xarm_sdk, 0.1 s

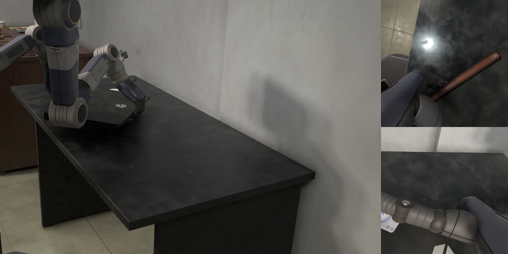R 464 -294 43, 25 18 -95, 1 -98 -19, 38, tips 120 4 50, 20 61 126, 4 53 124, -11 54 121, -26 65 109. L 447 -64 99, 20 -81 -56, -3 -58 82, 96, tips 15 12 123, 21 -99 126, 4 -100 127, -13 -99 124, -28 -104 102. Camera -1059 -835 582, 92 19 -34, 23 -97 5
right.set_servo_cartesian([463.8, -293.7, 43.1, -169.0, -14.5, -2.1])
right.set_gripper_position(334)
right.move_thumb(120.1, 4.2, 50.2)
right.move_index(19.7, 61.1, 126.2)
right.move_middle(3.8, 52.8, 123.7)
right.move_ring(-11.4, 53.8, 120.5)
right.move_little(-26.3, 64.9, 108.6)
left.set_servo_cartesian([447.3, -64.0, 99.4, 124.4, -8.1, 8.3])
left.set_gripper_position(850)
left.move_thumb(15.2, 12.2, 123.0)
left.move_index(20.9, -99.1, 126.3)
left.move_middle(3.6, -99.8, 127.0)
left.move_ring(-12.5, -99.2, 123.5)
left.move_little(-28.1, -104.4, 102.2)

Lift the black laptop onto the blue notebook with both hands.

right.set_servo_cartesian([465.1, -289.9, 49.9, -169.3, -14.8, -1.9])
right.set_gripper_position(202)
right.move_thumb(120.4, 4.1, 50.3)
right.move_index(20.3, 50.7, 123.4)
right.move_middle(4.4, 47.1, 120.3)
right.move_ring(-11.0, 50.7, 119.5)
right.move_little(-23.3, 62.5, 107.9)
left.set_servo_cartesian([446.2, -71.1, 107.2, 122.9, -8.6, 8.0])
left.set_gripper_position(723)
left.move_thumb(15.0, 11.9, 123.1)
left.move_index(19.9, -92.8, 127.3)
left.move_middle(4.6, -83.7, 126.0)
left.move_ring(-12.5, -102.7, 122.6)
